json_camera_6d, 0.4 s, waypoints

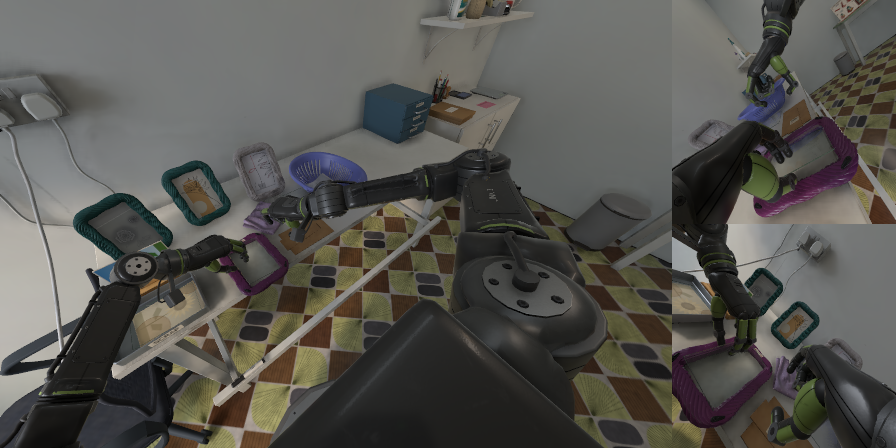R -157 16 635, -26 56 79, -86 -50 7, 34, tips 15 13 110, 15 80 111, 6 44 75, -10 40 66, -21 39 60. L -272 107 625, 25 44 87, -63 75 -20, 21, tips 15 -28 124, 24 -65 125, 6 -64 125, -10 -40 63, -21 -39 59. Base. Camera 577, 0 -68 -73
{"right": {"position": [-0.157, 0.016, 0.635], "rotation": [-0.436, 0.660, -0.612, -0.861, -0.504, 0.070], "gripper": 0.034, "thumb": [0.015, 0.013, 0.110], "index": [0.015, 0.080, 0.111], "middle": [0.006, 0.044, 0.075], "ring": [-0.010, 0.040, 0.066], "little": [-0.021, 0.039, 0.060]}, "left": {"position": [-0.272, 0.107, 0.625], "rotation": [0.735, 0.497, -0.461, -0.631, 0.751, -0.197], "gripper": 0.021, "thumb": [0.015, -0.028, 0.124], "index": [0.024, -0.065, 0.125], "middle": [0.006, -0.064, 0.125], "ring": [-0.010, -0.040, 0.063], "little": [-0.021, -0.039, 0.059]}, "base": [0.000, 0.000, 0.000]}

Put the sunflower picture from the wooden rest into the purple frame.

{"right": {"position": [-0.157, 0.017, 0.635], "rotation": [-0.436, 0.660, -0.611, -0.861, -0.504, 0.070], "gripper": 0.034, "thumb": [0.015, 0.013, 0.110], "index": [0.015, 0.080, 0.111], "middle": [0.006, 0.044, 0.074], "ring": [-0.010, 0.040, 0.066], "little": [-0.021, 0.038, 0.060]}, "left": {"position": [-0.332, 0.057, 0.529], "rotation": [0.827, 0.401, -0.394, -0.523, 0.806, -0.277], "gripper": 0.019, "thumb": [0.015, -0.030, 0.124], "index": [0.024, -0.065, 0.125], "middle": [0.006, -0.064, 0.125], "ring": [-0.010, -0.040, 0.066], "little": [-0.021, -0.039, 0.059]}, "base": [0.000, 0.000, 0.000]}
